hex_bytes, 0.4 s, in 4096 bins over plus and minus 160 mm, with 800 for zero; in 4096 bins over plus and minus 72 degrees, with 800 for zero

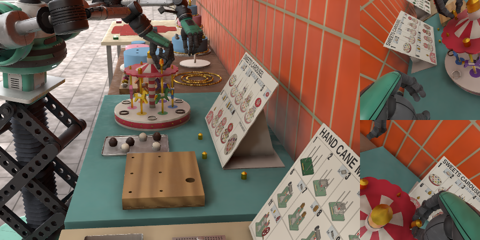R -68 382 1516, 0 100 -1, 99 0 14, 6, tips 15 35 124, 24 57 125, 8 55 125, -10 43 56, -22 42 51. L 36 390 1795, 0 100 0, -48 0 88, 25, tips 15 -27 124, 24 -67 125, 6 -67 125, -10 -40 66, -21 -39 60. Base. Camera 573, 0 37 93, 100 1 0

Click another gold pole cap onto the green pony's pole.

8027FF883800800800FFF800800800800800800800800800800800800800800800800800800800800800BE7800800800800800800800800800800800800800800800800800800
